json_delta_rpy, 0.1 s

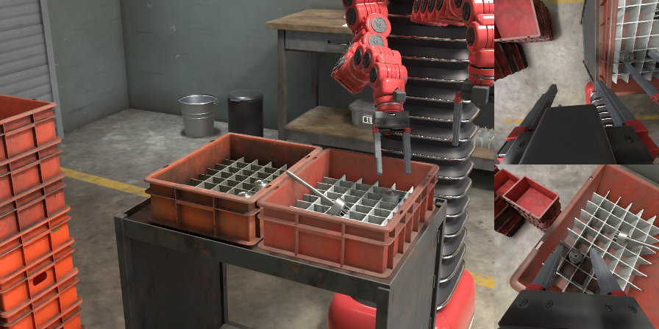R 668 124 932, 52 27 -81, 47 -88 0, 54. L 646 301 1017, 0 0 -100, 0 -100 0, 80. Camera 2069 532 1493, -81 -46 -36, -49 87 -2

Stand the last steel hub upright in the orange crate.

{"right": {"position": {"x": 0.4, "y": -0.3, "z": -4.7}}}
